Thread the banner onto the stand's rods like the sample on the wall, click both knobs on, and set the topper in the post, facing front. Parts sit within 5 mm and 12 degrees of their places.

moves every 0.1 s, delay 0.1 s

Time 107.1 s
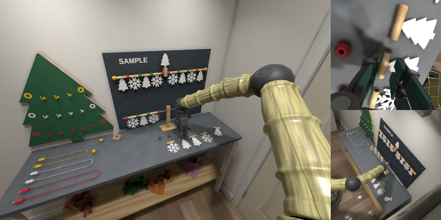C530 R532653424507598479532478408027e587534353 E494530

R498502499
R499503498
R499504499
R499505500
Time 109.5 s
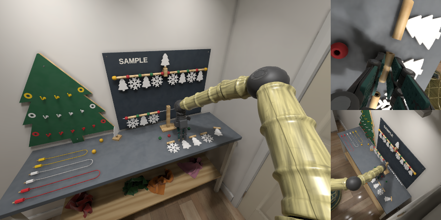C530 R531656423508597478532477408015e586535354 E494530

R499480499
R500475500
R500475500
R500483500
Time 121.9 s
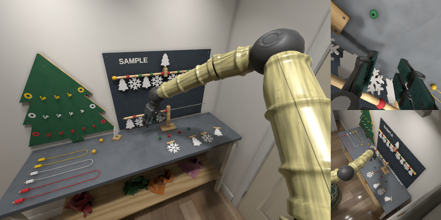C530 R477622421467593519429489430040e582513344 E494530

R531509496481524512500
R530509499480523509500
R530509504478522506500
R528510509476521504500e520527507
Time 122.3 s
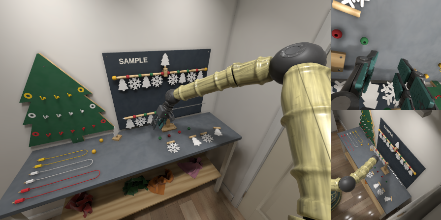C530 R491626420456590506414460468040e596521344 E494530

R528511513475520503500
R528511515474520503500
R527510515473520502500
R527510515473520502500
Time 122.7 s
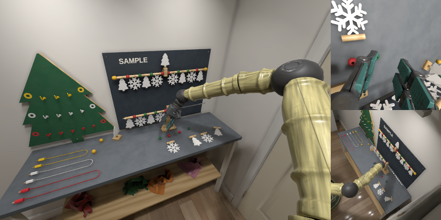C530 R504630425450585486414451514040e601533348 E494530

R527510516474521502500
R528510516474521502500
R528510515474520502500e505530508
R527511515474520502500e504532509
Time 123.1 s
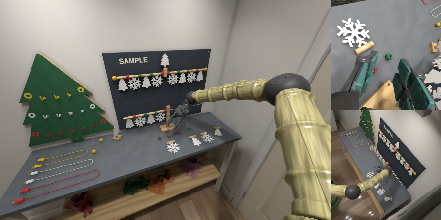C530 R516634432439574471427463558040e602545352 E494530

R526511516474520502500e503531507
R521514515477518502500
R516518513480515501500
R509521510486511501500
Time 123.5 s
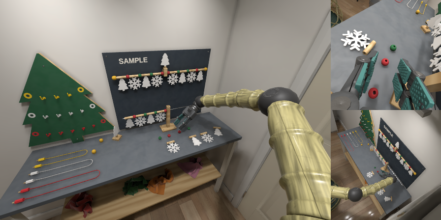C530 R527640439427559465449488585040e602558355 E494530

R503522507491508501500
R500517504495505500500
R499511502498502500500
R498504501499501500500
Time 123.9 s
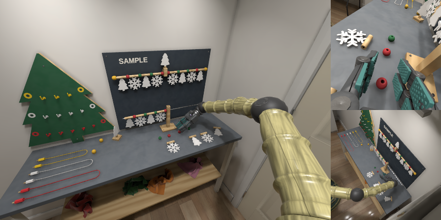C530 R529648441423553465459499591040e601565357 E494530

hold
hold
hold
R500500500
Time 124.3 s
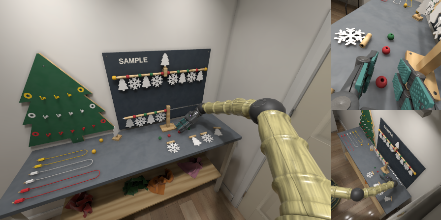C530 R529649442422553465459500591040e600566357 E494530

R499502500
R499504501
R499505501
R499505500
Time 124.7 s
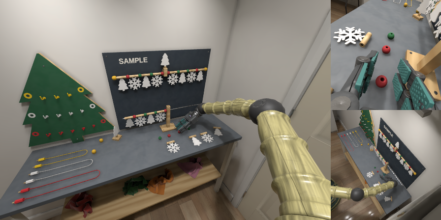C530 R529650442423553465459500591040e600567358 E494530

R499504499
R499504499
R499504500
R499504500
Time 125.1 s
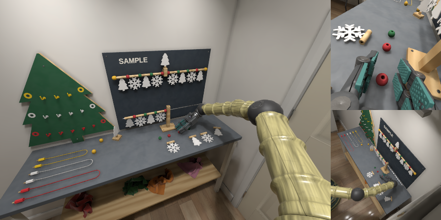C530 R529653442423553465459500591040e599568358 E494530

R499505500
R500505499
R500505499
R500500500
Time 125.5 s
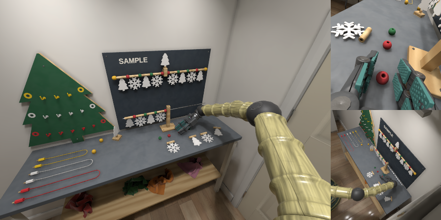C530 R529654442422553466459500591040e599569358 E494530

hold
hold
hold
hold
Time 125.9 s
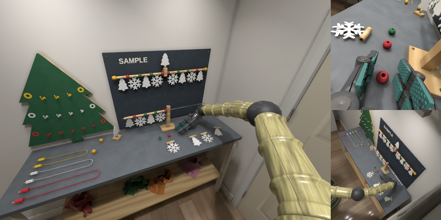C530 R529654442422553466459500591040e599569358 E494530

hold
R500500499500500500480
hold
hold
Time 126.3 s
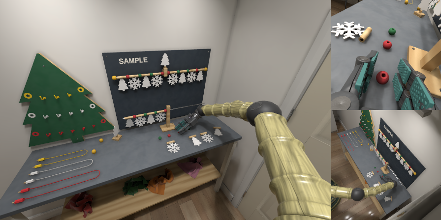C530 R529654442422553466459500591031e599569358 E494530

hold
R499499500
R499495500500500500497
R500490499
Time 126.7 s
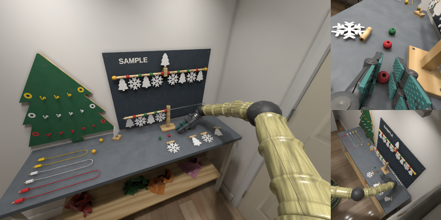C530 R529654442422553465459500591022e599569358 E494530

R501483496
R502477493
R504475490
R504478488
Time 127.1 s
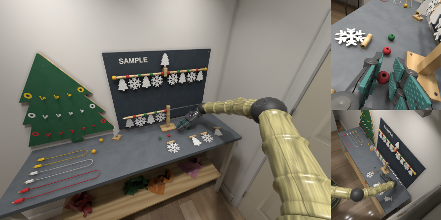C530 R529646440422553466459500591022e603561355 E494530

R502488492
hold
R500500500
hold
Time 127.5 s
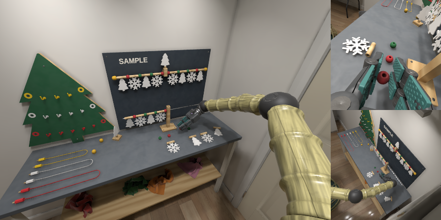C530 R530642437422553466459500591022e606558354 E494530

hold
hold
R504499503502500497500
R511497507504501494500
